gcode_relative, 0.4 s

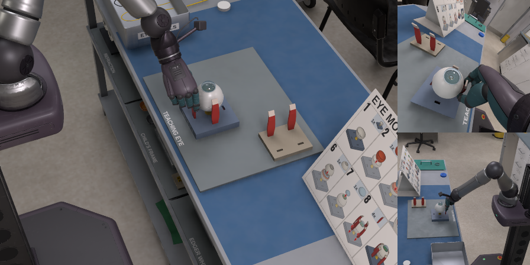R 475 -104 79, 19 0 -98, -5 -100 -1, 8, tips 15 30 124, 15 61 125, 7 45 62, -10 43 56, -22 42 51. Base. Camera 33 -1201 1295, 26 61 -75, 92 -39 -1

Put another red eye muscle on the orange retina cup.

G91 G1 X1.8 Y0.1 Z-7.5 A-0.2 B1.3 C0.0 S0.0
